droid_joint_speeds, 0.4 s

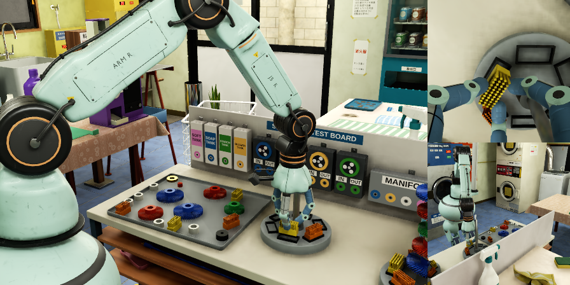R joints 30 45 94 8 34 -44, 454 -268 827, 2 1 -100, 99 14 2, 25, tips 0 -22 147, 17 10 146, -17 10 146. Torso joints 290. Base. Camera -434 -653 1359, 78 53 -33, 56 -83 -2

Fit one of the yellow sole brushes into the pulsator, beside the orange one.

[0.00, 0.08, -0.04, 0.01, -0.04, -0.01, 0.93, 0.000, 0.000, 0.000, 0.000, 0.000, 0.000, 0.000, 0.000, 0.000, 0.000, 0.000, 0.000, 0.000]
